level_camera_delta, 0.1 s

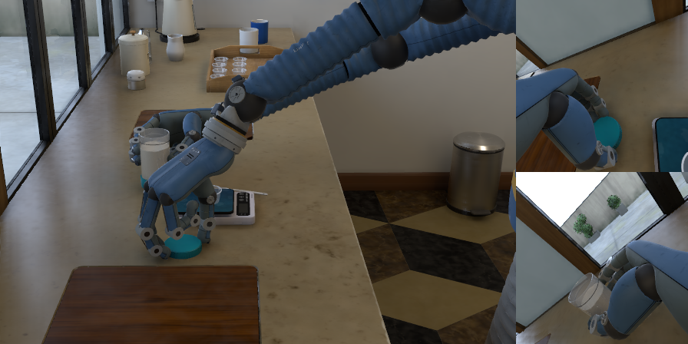R -245 636 1601, -29 26 -92, -95 1 31, 63, tips 26 28 198, 42 116 200, 11 117 199, -19 69 90. L -158 691 1276, 0 100 0, 85 0 52, 68, tips 26 -20 198, 42 -113 200, 11 -115 199, -18 -65 98. Camera 717, 0 39 92, 100 0 0

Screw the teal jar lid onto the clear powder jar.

R505452498500500500486t502534493i498483496m499484495r500500500 L503458501500496500485t503463494i498518496m500518495r500499496
